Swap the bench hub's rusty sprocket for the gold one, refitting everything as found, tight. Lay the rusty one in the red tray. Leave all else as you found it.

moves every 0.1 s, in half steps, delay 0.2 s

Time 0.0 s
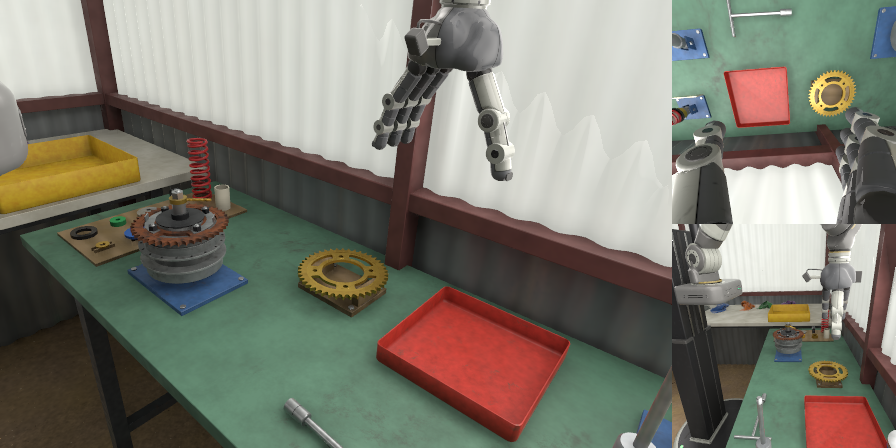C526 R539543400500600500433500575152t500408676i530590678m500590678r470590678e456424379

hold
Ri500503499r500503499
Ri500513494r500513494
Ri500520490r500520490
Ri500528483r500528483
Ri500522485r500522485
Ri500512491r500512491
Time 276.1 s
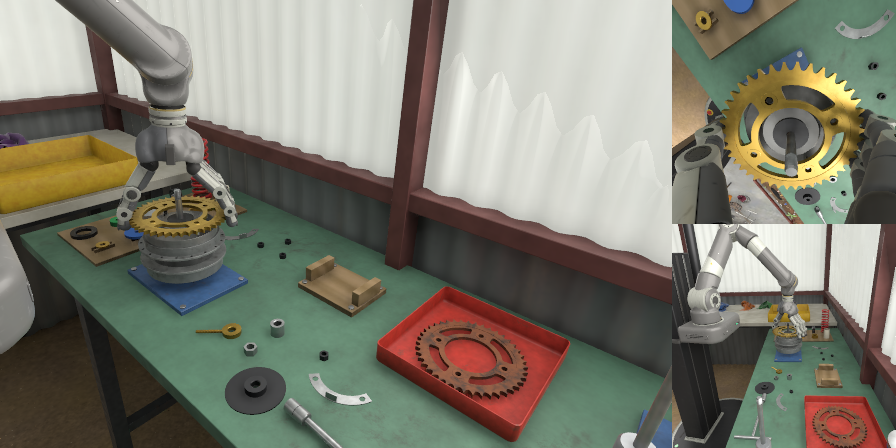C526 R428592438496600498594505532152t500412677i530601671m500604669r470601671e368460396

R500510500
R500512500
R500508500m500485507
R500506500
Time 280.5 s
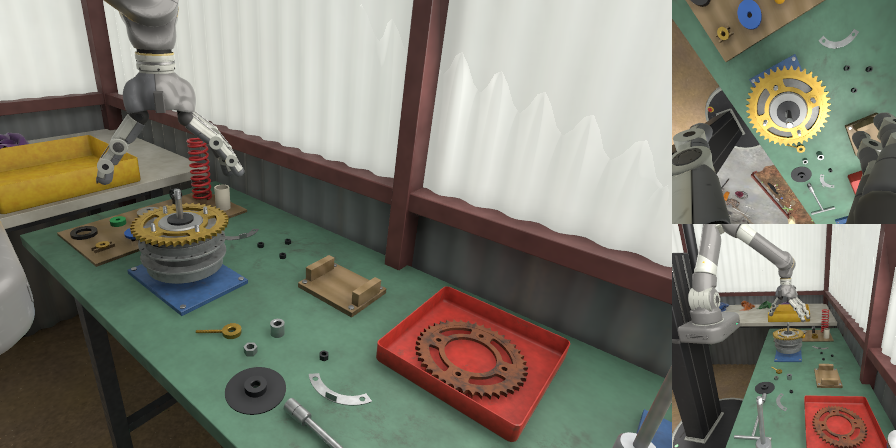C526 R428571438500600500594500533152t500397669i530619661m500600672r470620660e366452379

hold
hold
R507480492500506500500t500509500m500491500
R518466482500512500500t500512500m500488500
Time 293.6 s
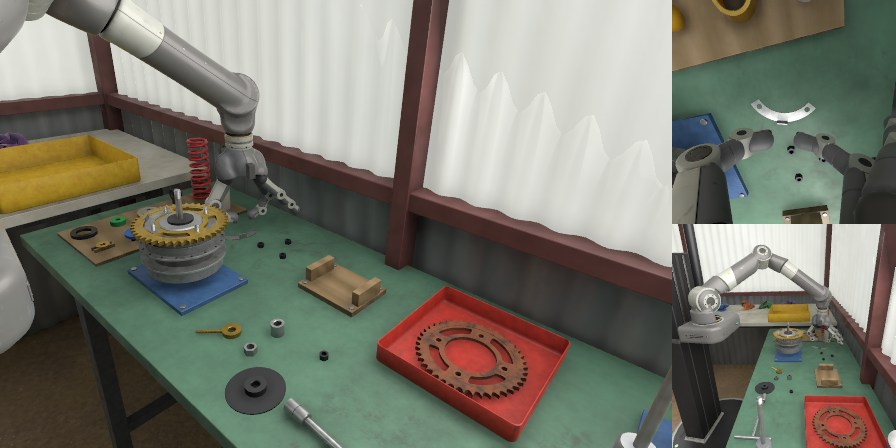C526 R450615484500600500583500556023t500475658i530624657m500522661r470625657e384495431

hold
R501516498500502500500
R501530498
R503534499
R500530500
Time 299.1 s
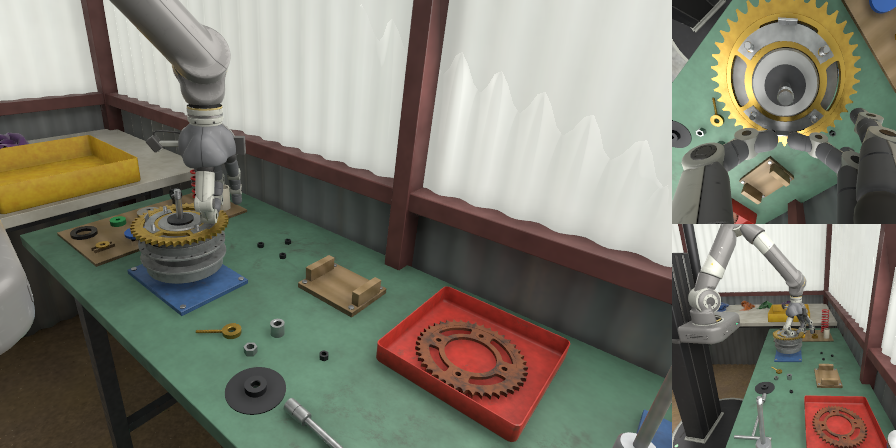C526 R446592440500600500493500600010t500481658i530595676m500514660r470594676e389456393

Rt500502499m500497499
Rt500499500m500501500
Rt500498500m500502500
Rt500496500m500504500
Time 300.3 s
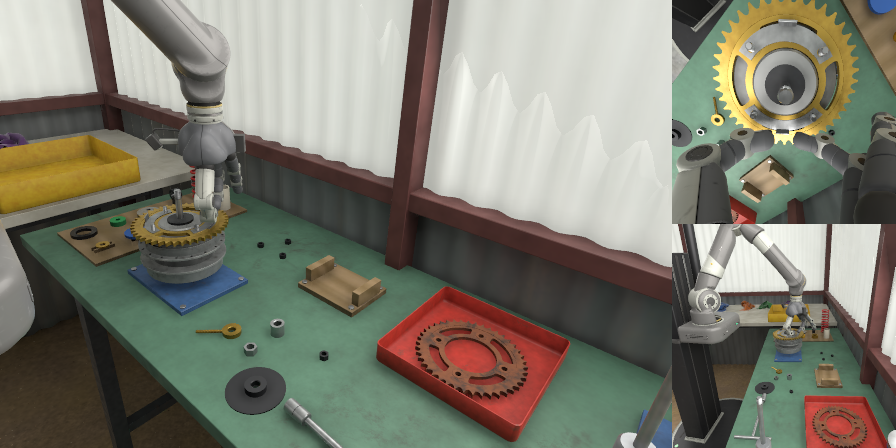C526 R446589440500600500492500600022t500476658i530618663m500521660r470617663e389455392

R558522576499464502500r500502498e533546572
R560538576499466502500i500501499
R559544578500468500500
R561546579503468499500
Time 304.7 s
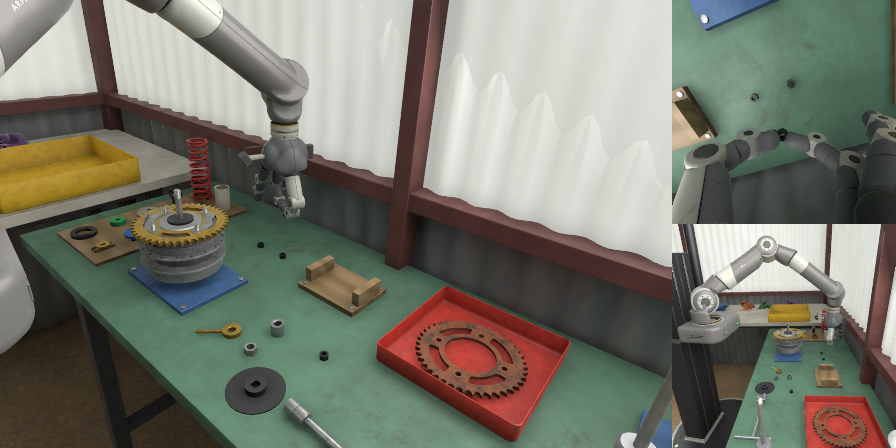C526 R475604479500600501462499592006t500483659i530606670m500512661r470607670e410485422

R454434455497602501500i500495502m500486492r500495503
R444446447498602499500t500510494i500495502m500485491r500495503
R438454440497604501500e413470471
R433464436499602502500i500496502r500496502e411478470
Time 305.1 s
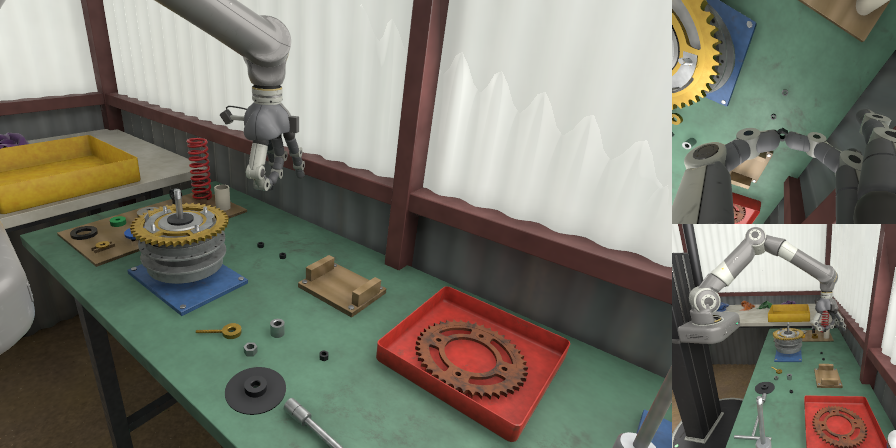C526 R466586471500600501538499592006t500483659i530600673m500512661r470601673e394475417

R430474433497598501500e408482467
R427480429497596501500e408488467
R427482431497594501500e404496465
R427482431497594501500e402508466
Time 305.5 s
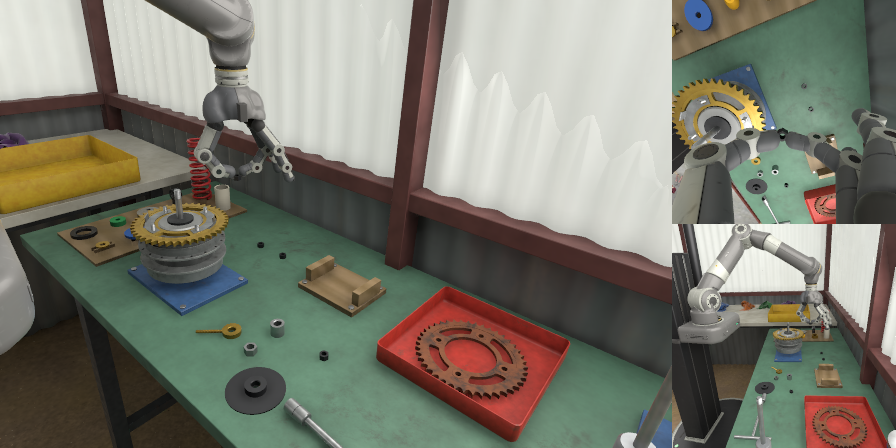C526 R452577457500600501592499538006t500483659i530596675m500512661r470596676e374469409

R427486429497594501500e396522468
R427494429497594501500e393538476
R429508432497592501500
R441538443497576501500
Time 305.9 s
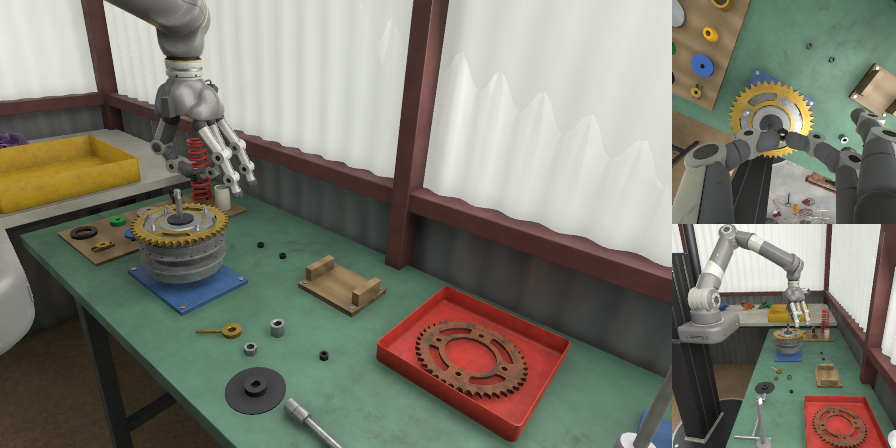C526 R436573441500600501594500466006t500483659i530596676m500512661r470596676e352470400

R457564457497556501500
R478570474497532501500
R492556488497512501500
R500530496
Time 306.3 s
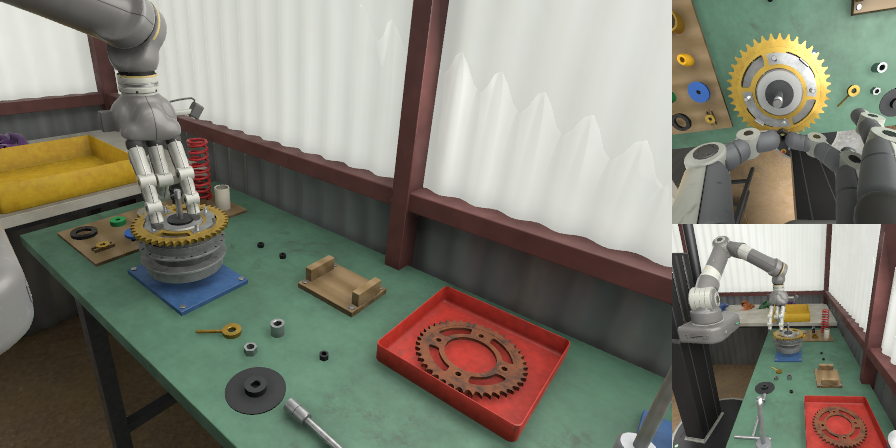C526 R423578430500600501563500422006t500483659i530595676m500512661r470596676e333482399

R500510500
hold
hold
R502502501
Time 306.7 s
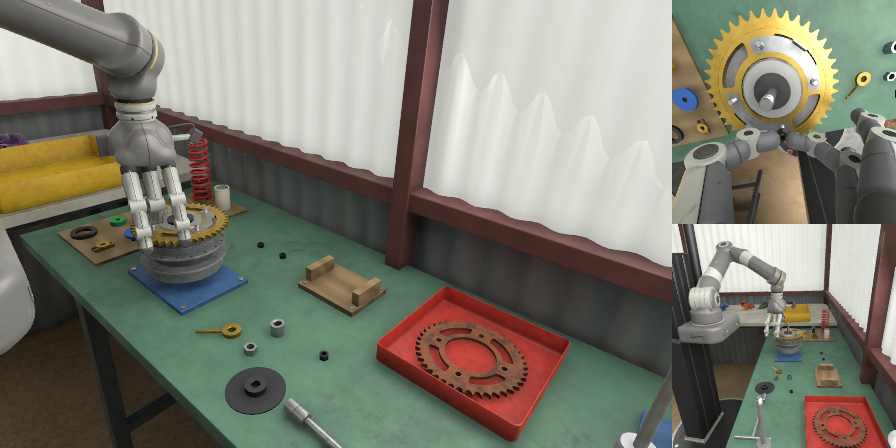C526 R421589428500600500555500416006t500483659i530595676m500512661r470596676e332487403

R502504501
R500506500
R500508500
R500506500
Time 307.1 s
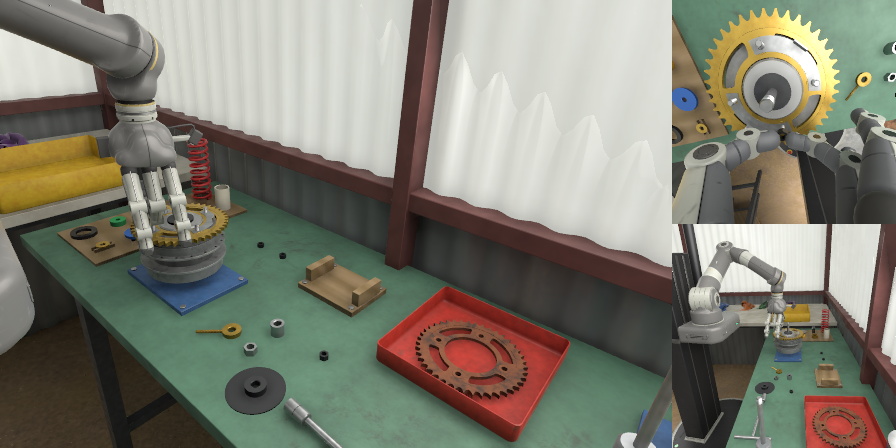C526 R421589428500600499555500416006t500483659i530595676m500512661r470596676e332487403

hold
hold
R501506498
R501512498500506500500
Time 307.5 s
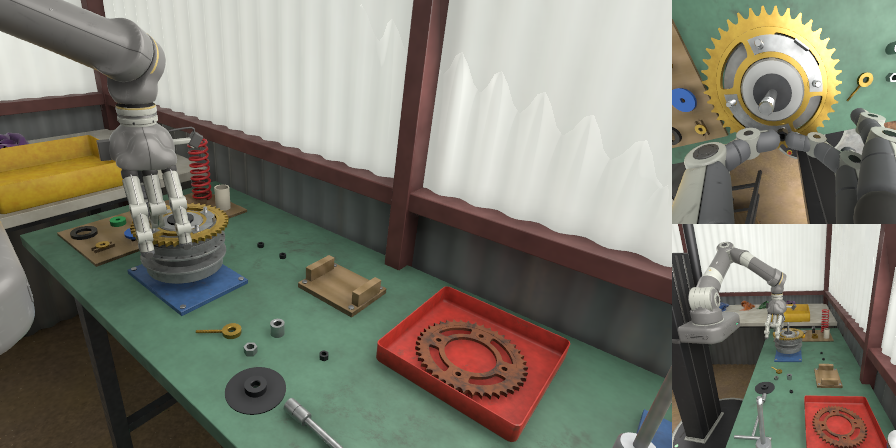C526 R421590428500600500555500416006t500483659i530595676m500512661r470596676e332488403

R498508499500532500500
R498502499500558500500
R498502499500570500500
R498502499500572500500
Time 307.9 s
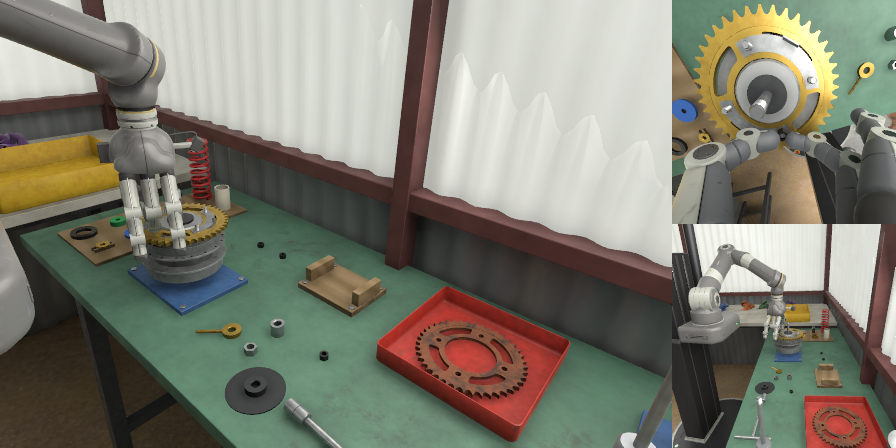C526 R421592428500600500540500408006t500483659i530595676m500512661r470596676e331490405

R498502499500572500500
R498502499500568500500
R498502499500542500500
R500502500
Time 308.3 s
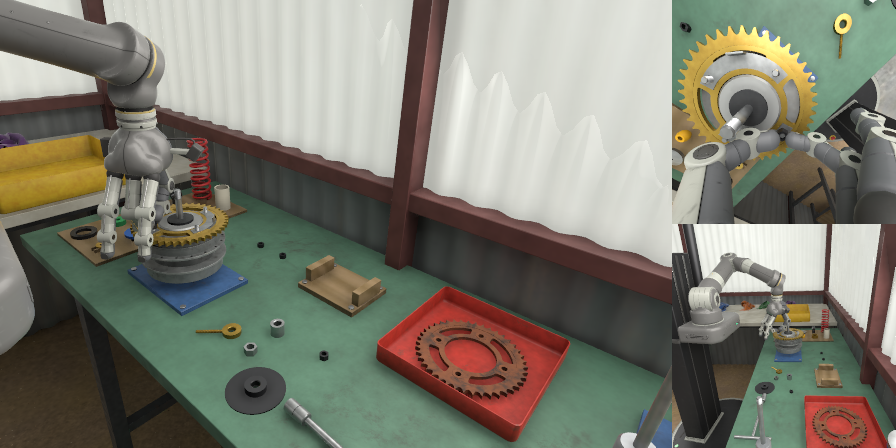C526 R421592428499600500493500400006t500483659i530595676m500512661r470596676e327502409

R500502500500502500500
hold
Rt500508496m500488494r500499500
Rt500503499m500496498
R500502500498496499500t500499500m500501500r500501500
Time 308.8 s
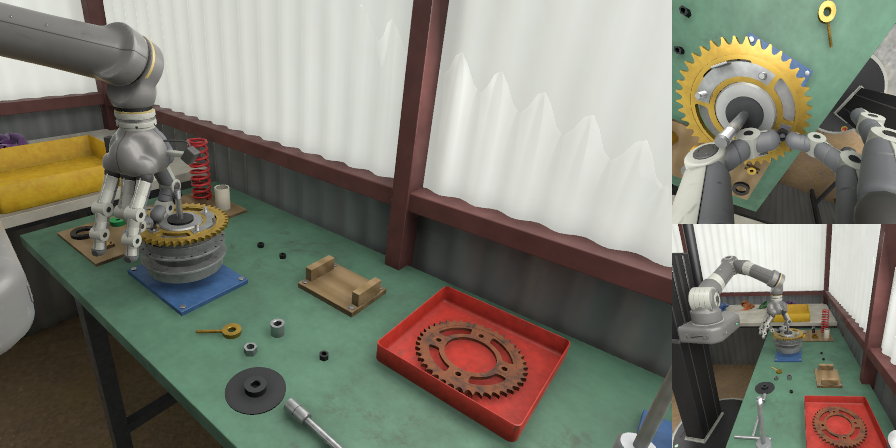C526 R421592428500600500474500403006t500483659i530595676m500512661r470595676e325506410

R500502500498490499500t500498500m500502500r500501500
R500502500500478500500t500496500m500504500
R500500500500444500500t500496500
R503500499500410500500t500498500i500505498m500504500r500505497
R503500499500396500500t500500499i500517491m500502500r500516491
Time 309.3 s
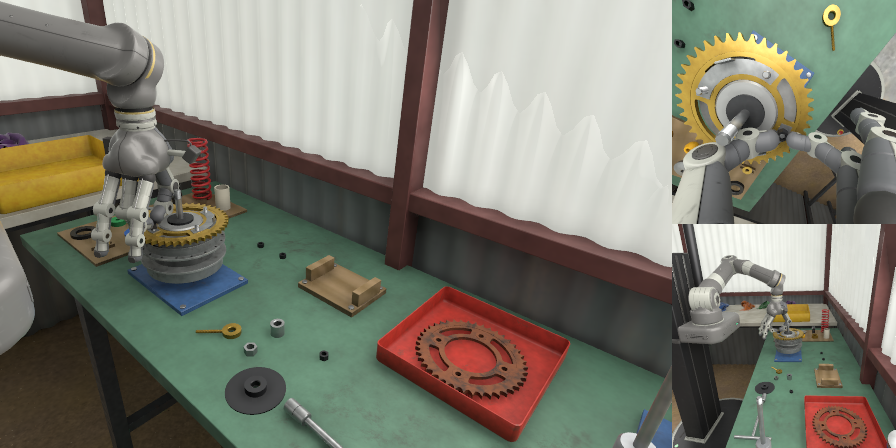C526 R421592428500600500480500402008t500482659i530595676m500513660r470596676e326504409

R502500501500392500500t500501499i500520488r500517490e532426474
R499498502500392500500i500518488r500516490
R502498501500392500500t500501500i500514490r500514490
R502500501500392500500t500501500i500509493r500511491
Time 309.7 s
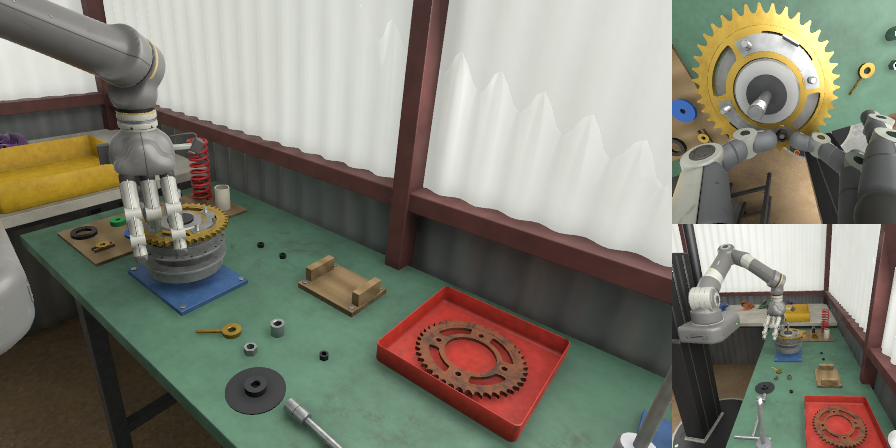C526 R421592428500600500555500417014t500479658i530609669m500517661r470609669e332488404

R500500500500392500500i500505495r500507494
R499498502500392500500i500502498
R499498502500402500500i500502498r500505496e551448465
R499500502500440500500
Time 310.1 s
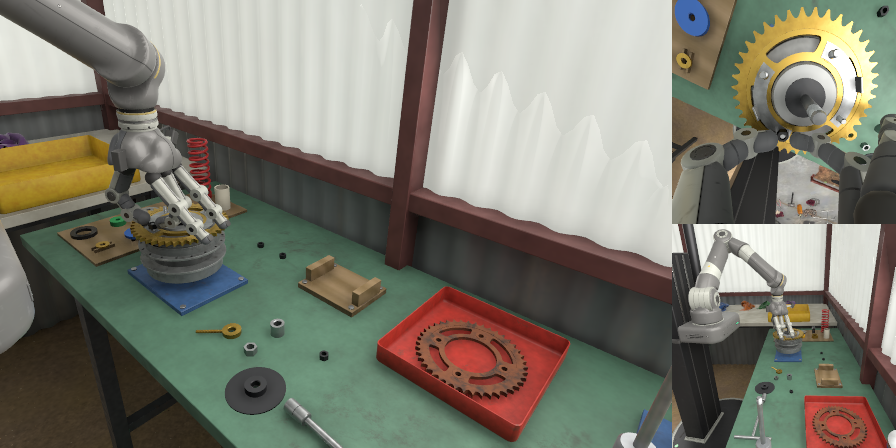C526 R421592428500600500599500486013t500480658i530623659m500517661r470621660e343471397

R500500500r500503497
R500500500500498500500
hold
hold
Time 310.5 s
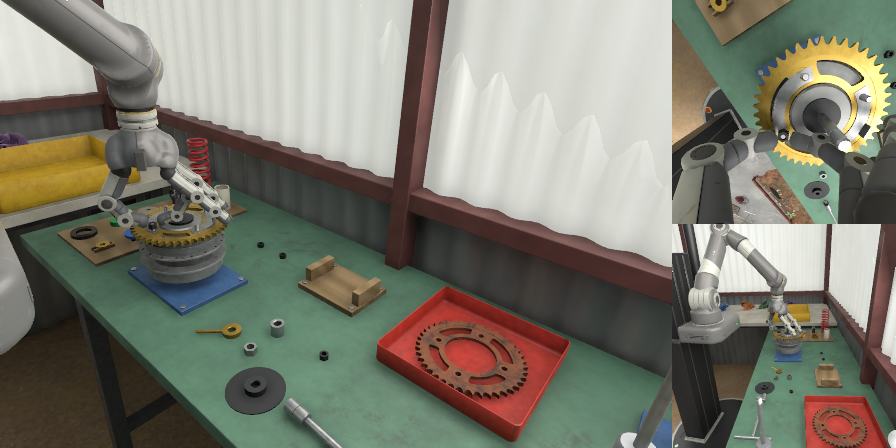C526 R421592428500600500594500533013t500480658i530624657m500517661r470625657e351464392

Rt500504500m500495500
R501498498500504500500t500505500m500494500
R501498498500510500500t500505500
R500500500500520500500t500499500m500494500
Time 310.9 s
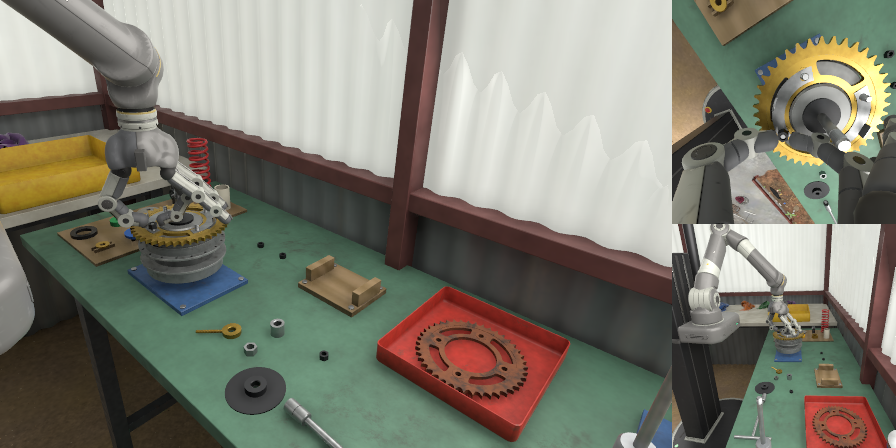C526 R421592428500600500594500533012t500481658i530624657m500516661r470625657e351464392

R501502498500556500500t500502498i500498502m500495497r500498502
R501502498500592500500t500505496i500495505m500492494r500493506
R499502497498606499500t500505497i500493506m500495496e436572541
R499502497500608500500t500506497i500492506m500493496r500492506
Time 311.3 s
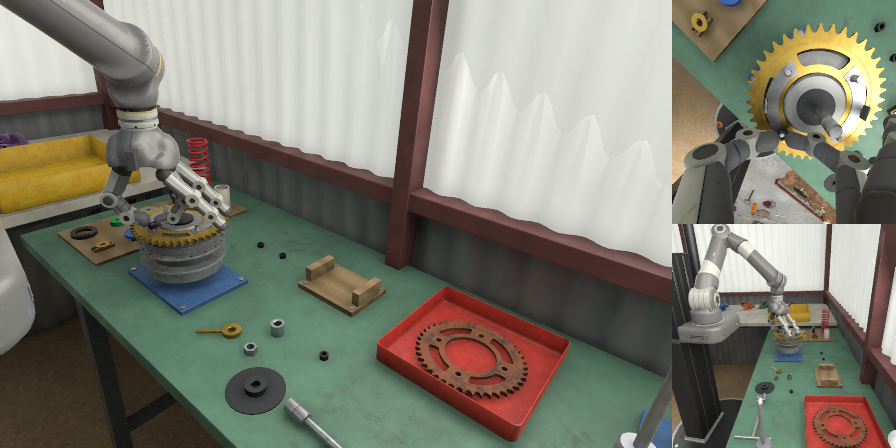C526 R422592428500600500600500502006t500482658i530624658m500512661r470624658e347467394

R499500497500608500500t500506497i500494505m500492496r500492506
R498500499500608500500t500507497i500492505m500491496r500492506
R500502500500608500500t500507496i500493505m500490495r500492505
R500502500500608500500
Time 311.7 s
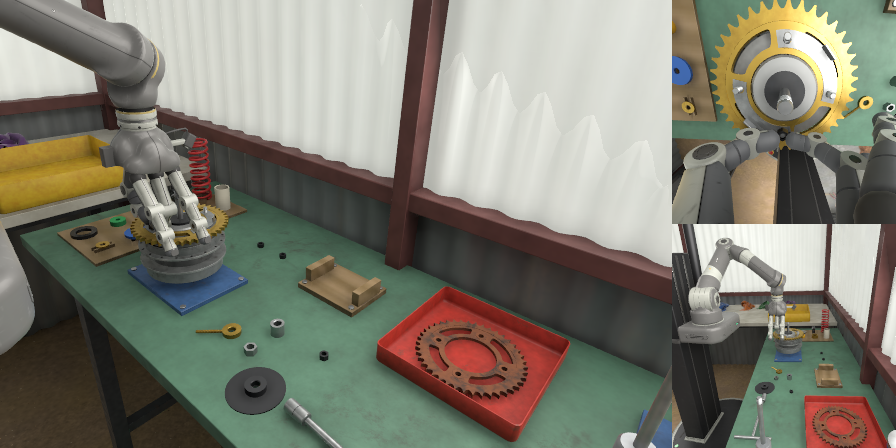C526 R421592428500600500568500427006t500483658i530616664m500512660r470614665e335483402

R500502500500608500500t500508496i500494504m500488494r500495503
R500502500500600500500t500508495i500494503m500488493r500494503
R501502498500562500500t500509495i500495503m500487493r500493504
Ri500495503m500486493r500494503
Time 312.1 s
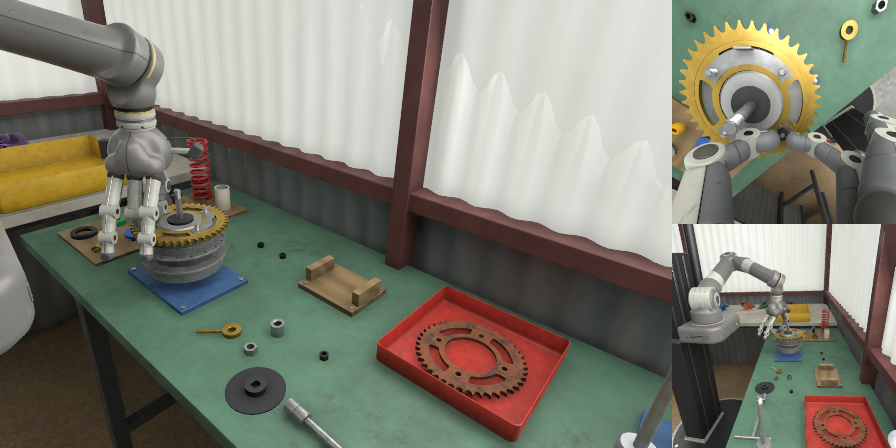C526 R421592428500600500492500400006t500483658i530607670m500512660r470607670e327500408

Ri500494503m500485492r500495503
Rt500510494r500495502
Rt500508496i500498501m500489494r500497501
Rt500503499i500502499m500496498r500501499
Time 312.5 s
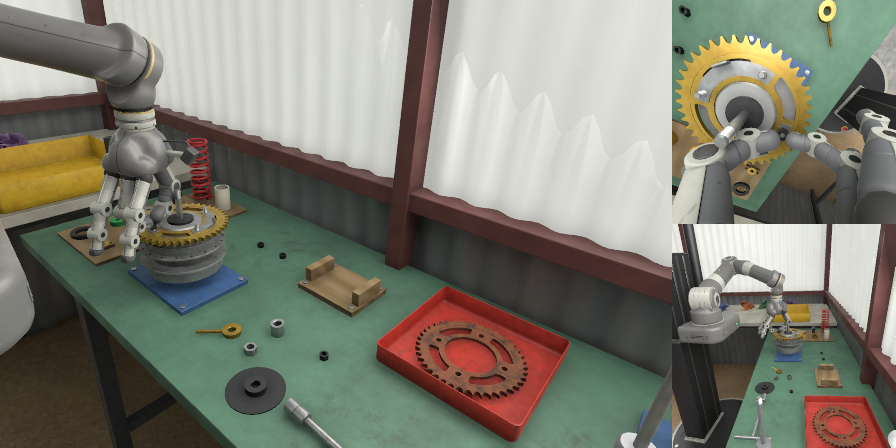C526 R421592428500600500474500403006t500483658i530600674m500512660r470599674e325506410

Rt500499500i500504498m500501500r500504498
R501502498498490499500t500498500m500502500
R503502499500476500500t500496500i500502499m500504500
R500500500499442502500
R503500499500410500500t500498500i500504498m500503500r500505498e520438482
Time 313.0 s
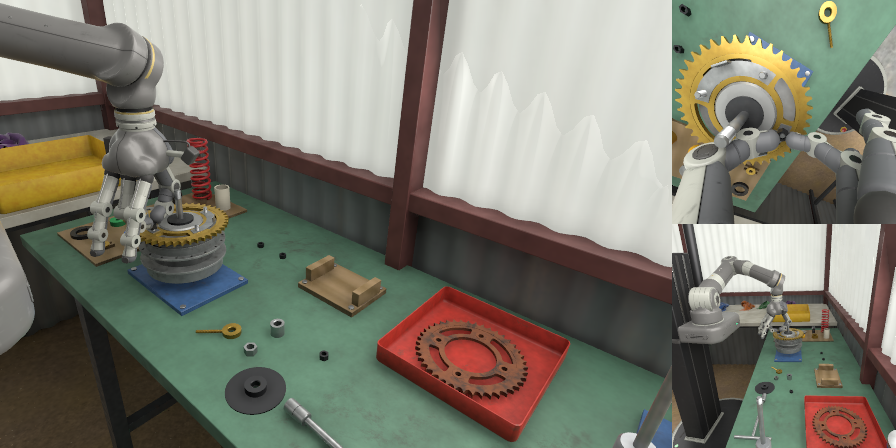C526 R421592428500600500475500403007t500482658i530601673m500512660r470599674e325506410

R502498501500394500500t500501500i500512492r500512493
R500498500500392500500i500516489r500515491
R502500501500392500500i500515489r500515490
R502500501500392500500i500511492r500512491
